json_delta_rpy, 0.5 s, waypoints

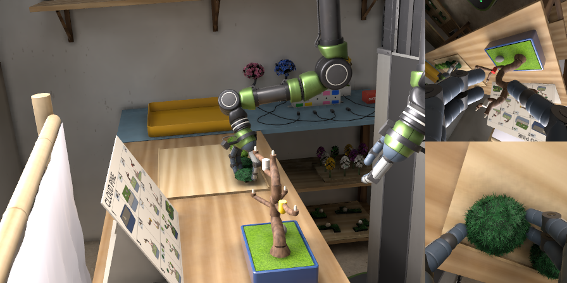R 335 -272 44, 0 0 -100, 17 -99 0, 65, tips 0 -42 145, 12 40 147, -12 41 146. L 398 381 305, 3 -64 -77, 79 48 -38, 26, tips 0 22 145, 12 -21 147, -12 -21 146. Base. Camera 1070 1118 734, -38 -86 -34, -90 43 -6

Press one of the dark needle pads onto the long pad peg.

{"right": {"position": {"x": 0.1, "y": -0.4, "z": 10.7}, "grip": 0.36, "thumb": {"thumb_x": 0.0, "thumb_y": 35.7, "thumb_z": -10.1}, "index": {"index_x": 0.0, "index_y": -27.5, "index_z": -6.0}, "middle": {"middle_x": 0.0, "middle_y": -28.0, "middle_z": -6.0}}, "left": {"position": {"x": 0.1, "y": 0.0, "z": 0.0}, "thumb": {"thumb_x": 0.0, "thumb_y": -0.1, "thumb_z": 0.0}, "index": {"index_x": 0.0, "index_y": 0.1, "index_z": 0.0}, "middle": {"middle_x": 0.0, "middle_y": 0.3, "middle_z": -0.1}}}
